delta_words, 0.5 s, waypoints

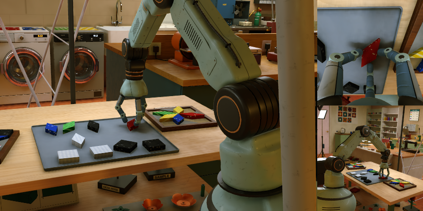R -72 433 1262, 0 100 -1, 99 0 -13, 41, tips 0 -29 146, 25 14 146, -25 14 146. Base. Camera 1314, 1 29 96, 100 -4 0

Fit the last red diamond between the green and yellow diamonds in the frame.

R right 0 close 24t500509498i490495497m509495497 B500500500
